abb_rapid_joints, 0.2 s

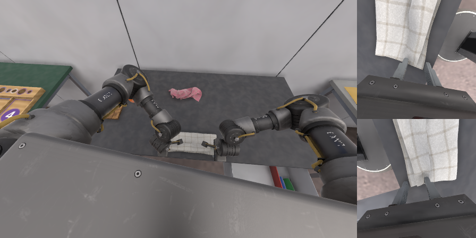R joints 71 18 -122 121 -66 -45 93, 337 -154 825, 18 2 -98, 97 14 18, 42. L joints 72 5 -129 123 -72 -44 129, 300 129 826, 17 3 -99, -98 -14 -17, 43. Torso joints 844. Base. Head 12 60. Camera 115 14 1522, 49 10 -87, 21 -98 0
T_ROB_R: MoveAbsJ [70.7,17.7,-122.2,120.7,-66.1,-45.0,93.3], vmax, fine, tool0;
T_ROB_R: g_MoveTo 42.5;
T_ROB_L: MoveAbsJ [71.7,4.7,-128.7,122.9,-72.4,-44.4,129.4], vmax, fine, tool0;
T_ROB_L: g_MoveTo 43.1;
Set_torso [843.5];
Set_base [0.0,0.0,0.0];
Set_head [12.0,60.0];

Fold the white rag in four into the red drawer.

T_ROB_R: MoveAbsJ [70.6,17.3,-122.4,121.5,-66.8,-45.4,94.7], vmax, fine, tool0;
T_ROB_R: g_MoveTo 47.0;
T_ROB_L: MoveAbsJ [71.5,3.8,-129.0,123.5,-73.3,-44.7,131.4], vmax, fine, tool0;
T_ROB_L: g_MoveTo 47.6;
Set_base [0.0,-0.1,0.0];
